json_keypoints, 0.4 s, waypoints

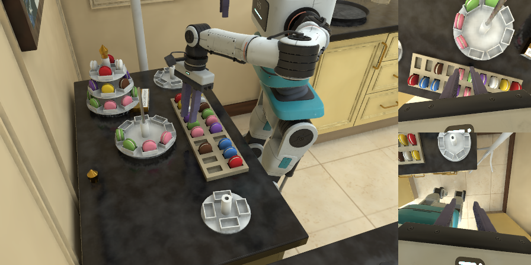R 240 -179 249, 0 0 -100, 0 -100 0, 50. L 425 300 92, 14 10 -99, 57 -82 0, 31. Base. Camera 472 1120 707, -7 -76 -64, -99 10 -1
{"right": {"points": [240.0, -179.8, 368.9, 240.0, -144.4, 249.0, 240.0, -214.4, 248.8]}, "left": {"points": [408.2, 287.7, 210.1, 439.4, 278.5, 91.8, 410.6, 320.5, 91.9]}, "base": [0.0, 0.0, 0.000]}

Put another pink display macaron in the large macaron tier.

{"right": {"points": [240.0, -179.6, 368.7, 240.2, -144.2, 248.8, 240.1, -214.2, 248.6]}, "left": {"points": [344.0, 251.9, 194.1, 351.1, 227.9, 74.0, 339.7, 277.6, 74.2]}}
